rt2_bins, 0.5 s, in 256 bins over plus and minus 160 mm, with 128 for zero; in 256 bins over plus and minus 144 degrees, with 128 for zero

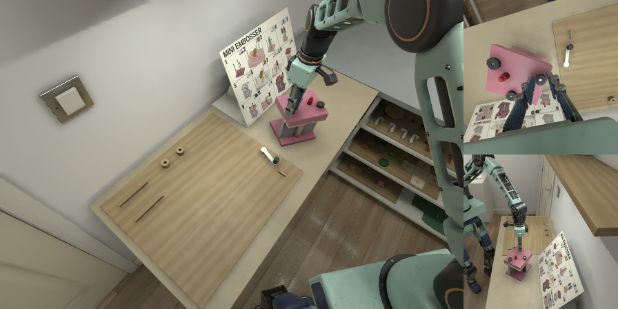R 591 32 173, 0 0 -100, -67 74 0, 33. Base. Camera 68 356 743, 54 -14 -83, -18 -98 4

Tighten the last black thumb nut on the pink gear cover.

0 128 128 127 128 128 172 194 128 128 128
